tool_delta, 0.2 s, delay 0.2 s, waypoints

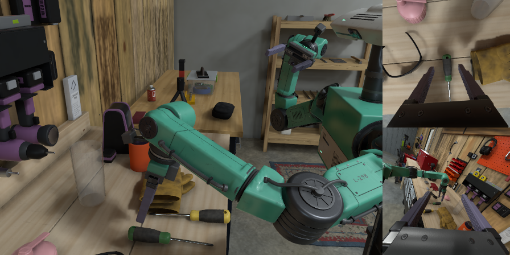R 259 149 892, -67 7 -74, -70 -40 59, 80. L -100 433 593, -30 95 3, 13 0 99, 62. Camera 529, 0 37 93, 100 -1 0

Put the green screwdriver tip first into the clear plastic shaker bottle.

R500500501 L494499551500500500500
